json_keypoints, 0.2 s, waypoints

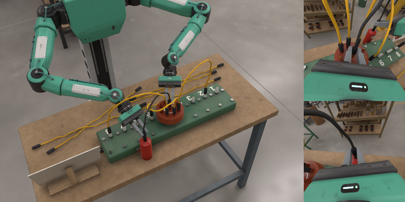R 836 -72 179, 84 23 -49, 26 -97 0, 16. L 726 123 188, 75 -43 -51, -50 -87 0, 16. Base. Camera 1676 -382 1320, -63 27 -72, 44 89 -5
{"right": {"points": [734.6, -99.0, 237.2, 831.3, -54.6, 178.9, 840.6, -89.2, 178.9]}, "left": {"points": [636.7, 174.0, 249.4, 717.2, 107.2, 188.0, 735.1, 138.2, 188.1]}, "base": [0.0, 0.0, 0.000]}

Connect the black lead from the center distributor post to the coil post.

{"right": {"points": [734.2, -99.1, 222.8, 832.8, -62.3, 164.3, 838.0, -81.6, 164.3]}, "left": {"points": [636.3, 174.1, 234.1, 720.5, 114.0, 172.4, 730.5, 131.3, 172.5]}, "base": [0.2, 0.0, 0.000]}
